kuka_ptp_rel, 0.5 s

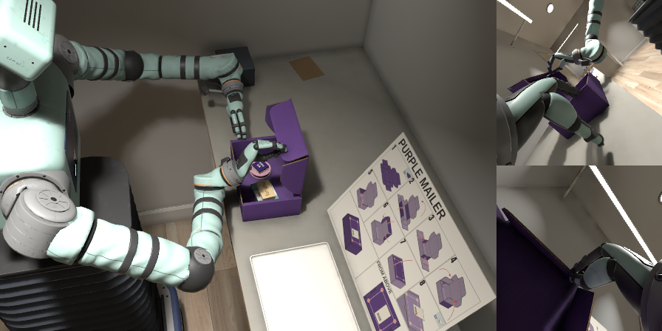R joints 58 22 -80 89 -33 -110 141, 551 -8 1046, 100 -4 -5, 5 0 100, 0, tips 13 33 104, 18 44 106, 3 46 106. L joints 33 44 -22 72 148 -90 -60, 482 209 902, 3 -56 -83, -4 83 -56, 81, tips 13 10 103, 18 -85 105, 4 -90 106. Torso joints 283. Base. Camera 306 -824 1956, 13 65 -75, 98 -20 0

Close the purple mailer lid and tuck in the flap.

R: PTP_REL {A1 1.05, A2 3.21, A3 4.75, A4 13.92, A5 13.20, A6 0.28, A7 -12.27}
R: GRIP(3.3)
R: SET_thumb({thumb_x -4.5, thumb_y -32.2, thumb_z 17.2})
R: SET_index({index_x 3.2, index_y 25.1, index_z 12.3})
R: SET_middle({middle_x -2.3, middle_y 16.2, middle_z 7.3})
L: PTP_REL {A1 -0.18, A2 0.11, A3 0.06, A4 0.39, A5 -0.06, A6 0.16, A7 0.06}
L: GRIP(70.0)
